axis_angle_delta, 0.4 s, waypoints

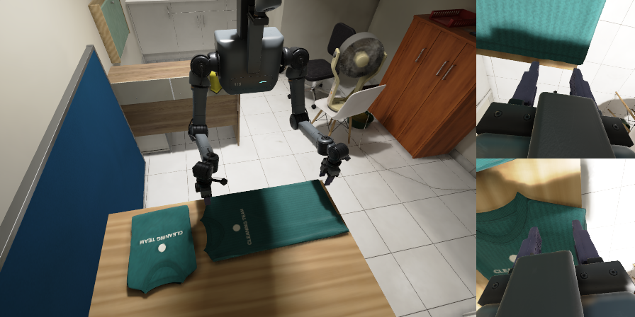R 523 -302 874, 1 -1 -100, -100 -1 -1, 50. L 518 317 872, 0 -1 -100, -100 -1 0, 49. Base. Camera 1142 -273 1838, -65 13 -75, 18 98 1

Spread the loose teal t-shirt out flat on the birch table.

right position: -0.5 0.7 -7.8; rotation: 0.36 0.93 0.11 0.6
left position: -1.1 -0.3 -7.7; rotation: 0.82 0.57 0.05 0.7
base: 0.0 0.0 0.0
